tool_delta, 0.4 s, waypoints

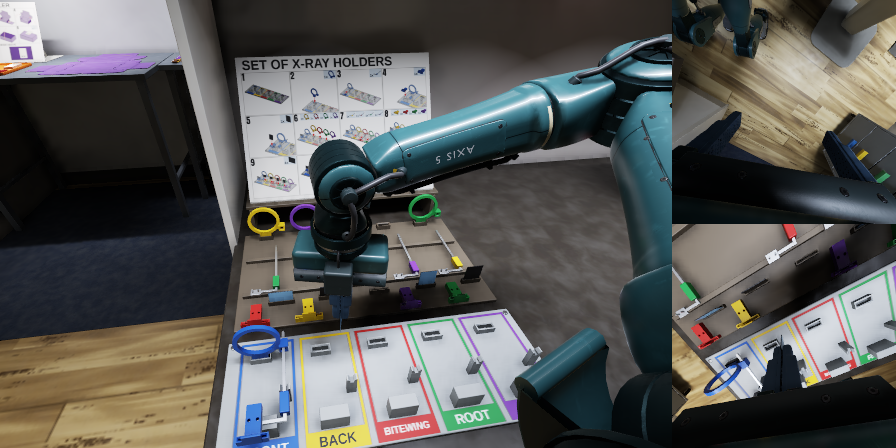R 7 369 292, 1 100 0, 99 -1 -10, 0. L -455 221 -47, 0 100 0, -87 0 -49, 110. Base. Head -29 37. Camera 464, 0 60 80, 100 0 0

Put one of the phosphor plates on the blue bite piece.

R446470490500499418499 E501500
